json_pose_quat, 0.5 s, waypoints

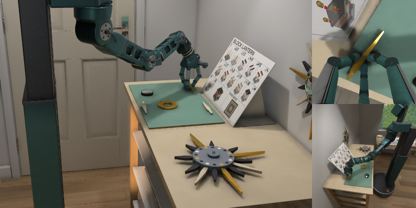R 561 379 32, 0 0 -100, -100 -6 0, 19, tips 0 -19 153, 14 8 152, -15 9 152. Base. Camera -35 -1490 742, 21 90 -39, 98 -22 2
{"arm": {"position": [0.561, 0.379, 0.032], "rotation": [0.001, 0.729, -0.684, 0.002], "gripper": 0.019, "thumb": [0.000, -0.019, 0.153], "index": [0.014, 0.008, 0.152], "middle": [-0.015, 0.009, 0.152]}, "base": [0.000, 0.000, 0.000]}

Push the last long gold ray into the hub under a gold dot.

{"arm": {"position": [0.561, 0.379, 0.158], "gripper": 0.004, "thumb": [0.000, -0.016, 0.151], "index": [0.014, 0.007, 0.152], "middle": [-0.014, 0.006, 0.151]}}
